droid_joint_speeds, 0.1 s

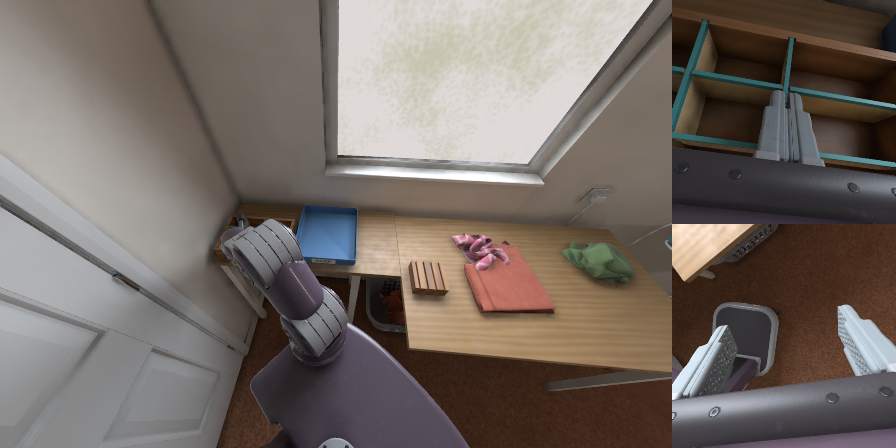R joints 56 -14 7 144 33 43 82, 243 -313 333, 36 14 -92, 30 -95 -2, 94. L joints 93 42 79 19 -93 -38 -125, 164 727 76, 58 52 -63, 67 -75 0, 3. Torso joints 753. Base. Head 47 50. Camera -8 57 845, 44 47 -76, 73 -69 0

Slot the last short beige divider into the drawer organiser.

[0.00, 0.00, 0.00, 0.00, 0.00, 0.00, 0.00, 0.00, 0.00, 0.00, 0.01, 0.00, 0.01, 0.00, 0.00, 0.81, 0.000, 0.000, 0.000, 0.00, 0.00, 0.00]
